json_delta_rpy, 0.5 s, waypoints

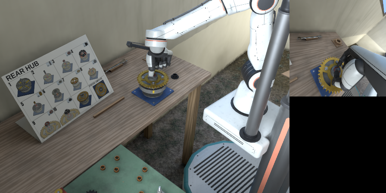R 431 290 111, 2 9 -100, 62 -78 -6, 10, tips 25 45 156, 25 89 158, 9 61 105, -14 57 93, -30 55 85. Base. Camera -481 1053 957, 61 -47 -64, -62 -78 -1

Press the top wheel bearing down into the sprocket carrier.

{"arm": {"position": {"x": -1.8, "y": -1.2, "z": -20.1}, "rotation": {"roll": -2.1, "pitch": -1.5, "yaw": 0.1}, "grip": 0.05, "thumb": {"thumb_x": -0.7, "thumb_y": 1.3, "thumb_z": -0.2}, "index": {"index_x": 0.4, "index_y": -2.6, "index_z": -0.6}, "ring": {"ring_x": 0.0, "ring_y": 0.0, "ring_z": 0.3}, "little": {"little_x": 0.1, "little_y": 0.3, "little_z": 0.3}}}
